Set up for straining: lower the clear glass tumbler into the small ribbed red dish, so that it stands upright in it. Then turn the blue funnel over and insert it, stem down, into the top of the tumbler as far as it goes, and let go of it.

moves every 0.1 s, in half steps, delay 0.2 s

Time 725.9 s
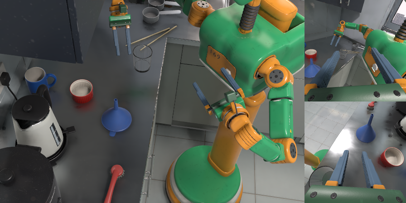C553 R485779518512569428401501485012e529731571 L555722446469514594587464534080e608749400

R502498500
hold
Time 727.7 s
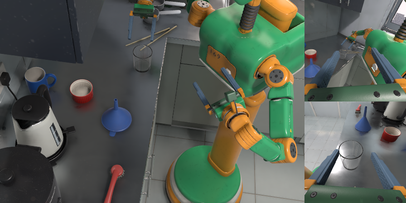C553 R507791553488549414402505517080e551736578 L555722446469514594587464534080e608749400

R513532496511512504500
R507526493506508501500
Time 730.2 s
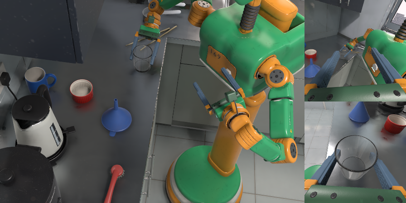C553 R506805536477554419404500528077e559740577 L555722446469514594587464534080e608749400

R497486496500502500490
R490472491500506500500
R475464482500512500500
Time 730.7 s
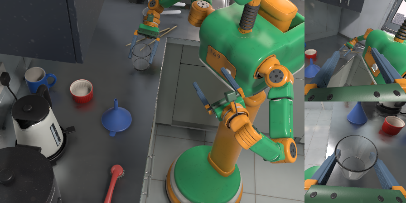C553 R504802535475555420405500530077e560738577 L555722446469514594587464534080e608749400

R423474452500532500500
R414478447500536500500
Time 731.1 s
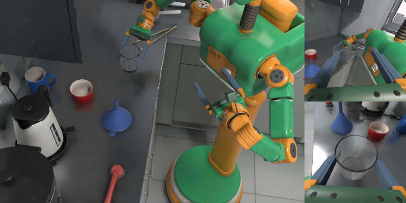C553 R490796526460555427412500548077e557734578 L555722446469514594587464534080e608749400

R410484448500538502500
R410484448500538502500
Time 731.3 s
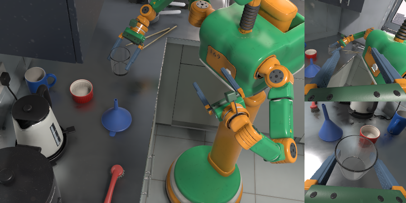C553 R481795520450555433420500560077e552734578 L555722446469514594587464534080e608749400

R412482448500536502500
R416482447500534500500
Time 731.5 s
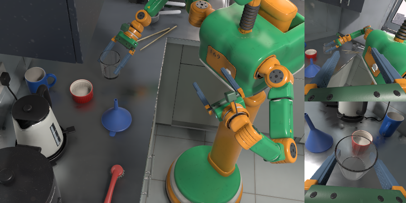C553 R468793513439554442431500572077e538731575 L555722446469514594587464534080e608749400

R423484450500534500500
R434484456498528500500
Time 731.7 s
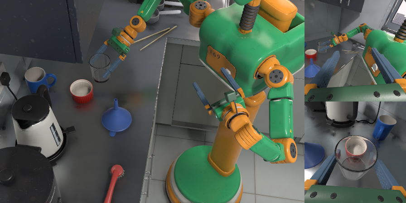C553 R459792507433555450440500580077e527730570 L555722446469514594587464534080e609749400

R447486464498522502500
R462492476500516502500
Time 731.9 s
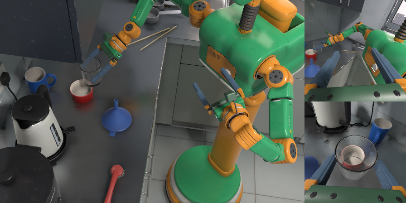C553 R452791502428555458450500586077e520731565 L555722446469514594587464534080e609749400

R473498484500512502500
R487500492
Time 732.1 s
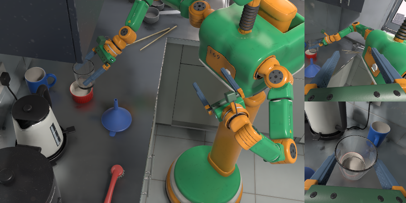C553 R448790500426555461454500589077e518731563 L555722446469514594587464534080e609749400

R498498498500502500500
hold
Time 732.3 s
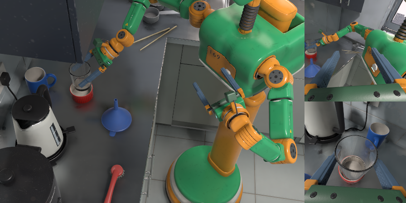C553 R446791498424554464457500590077e515732559 L555722446469514594587464534080e609749400

hold
R504498499
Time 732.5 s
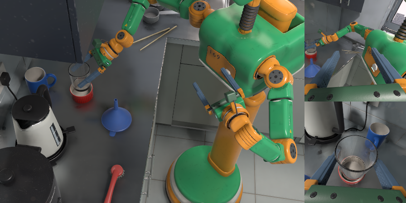C553 R445791499424555464457500590077e514732559 L555722446469514594587464534080e609749400

R501498496
R501500494
R501504494
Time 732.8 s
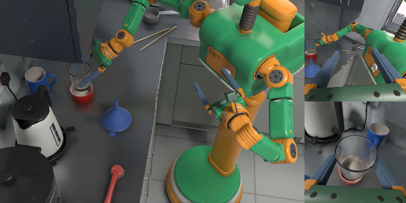C553 R445791499424555464457500590077e514732559 L555722446469514594587464534080e609749400

R501506494
R501508496
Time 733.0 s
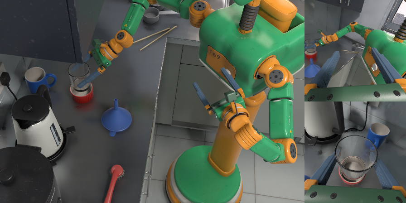C553 R445791498424555464457500590077e514732558 L555722446469514594587464534080e609749400

R502508498
R504508499
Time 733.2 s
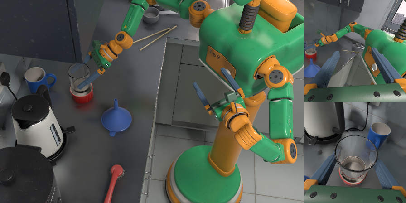C553 R445792497424555464457500590077e513733557 L555722446469514594587464534080e609749400

R504508499
R504510501
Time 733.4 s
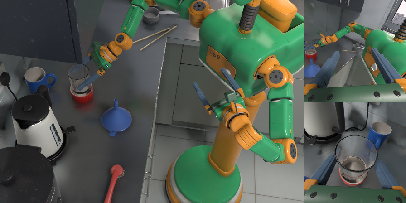C553 R445793497424555464457500590077e513733557 L555722446469514594587464534080e609749400

R502510502
R502510502
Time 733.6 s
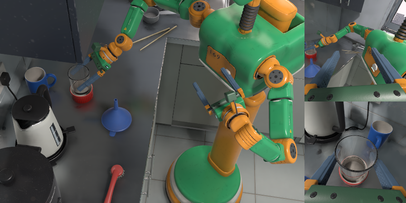C553 R445794497424555464457500590077e513734556 L555722446469514594587464534080e609749400

R504508499
R504508499
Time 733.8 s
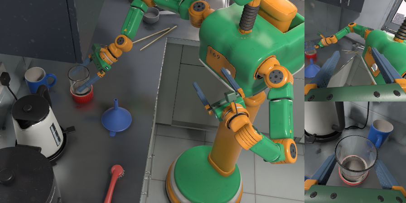C553 R445796497424555464457500590077e512734556 L555722446469514594587464534080e609749400

R504510499502500500500
R504510499
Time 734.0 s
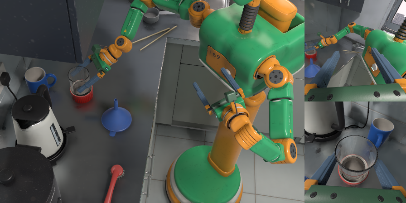C553 R445797497424555464457500590077e512735555 L555722446469514594587464534080e609749400

R504510501
R502508502
